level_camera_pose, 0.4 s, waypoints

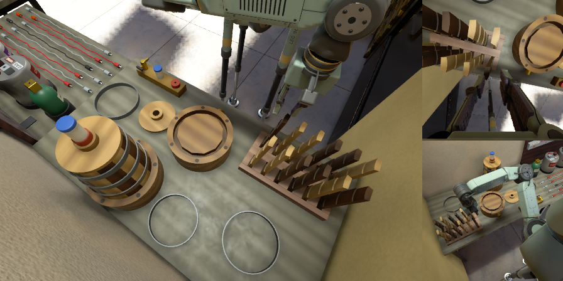R 184 417 302, -7 100 3, -94 -7 34, 31. Base. Camera 652, -1 89 45, 100 1 0
R546604326493600503406493534031 B500500500

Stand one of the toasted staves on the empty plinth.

R548605323494600505417492556031
